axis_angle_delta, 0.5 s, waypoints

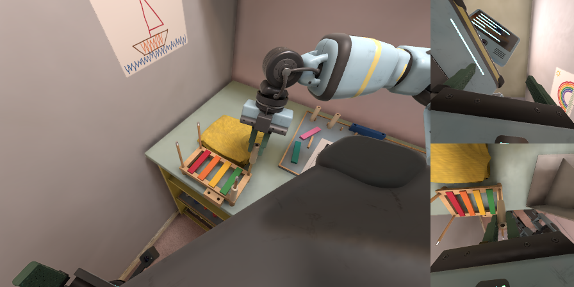R 357 -281 183, -16 22 -96, -81 -58 0, 17. L 225 92 306, 0 -20 98, 77 63 13, 110. Base. Head -30 50. Camera 160 -39 550, 56 -32 -77, -50 -87 0

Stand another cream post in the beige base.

right position: 0.0 0.0 -7.2; rotation: -0.14 -0.97 -0.22 0.1; gripper: 0.0
left position: 0.0 0.0 0.0
base: 0.0 0.0 0.0
